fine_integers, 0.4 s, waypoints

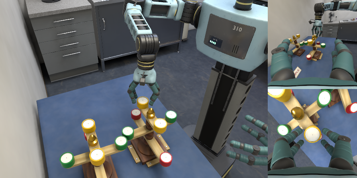R 521 -80 237, 18 13 -98, 63 -78 1, 50, tips 19 -33 131, 19 33 131, -19 33 131, -19 -33 130. L 498 278 331, 16 -99 -7, -98 -15 -13, 112, tips 19 66 131, 19 -66 131, -19 -66 131, -19 66 131. Base. Camera 955 352 808, -51 -57 -65, -74 67 -1
52083,-7984,23736,-28900,-10194,-3252,5012,1866,-3313,13085,1857,3319,13109,-1857,3283,13062,-1857,-3335,13048,49782,27849,33109,13185,-12870,13796,11170,1857,6611,13104,1857,-6616,13100,-1857,-6616,13100,-1857,6614,13101,0,0,0

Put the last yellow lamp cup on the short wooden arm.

48186,-9573,27877,-28809,-10151,-3388,4979,1831,-3333,13080,1857,3302,13120,-1857,3294,13065,-1857,-3345,13039,49771,27851,33103,13192,-12889,13796,11170,1857,6612,13103,1857,-6616,13100,-1857,-6616,13100,-1857,6616,13100,37,-12,-1
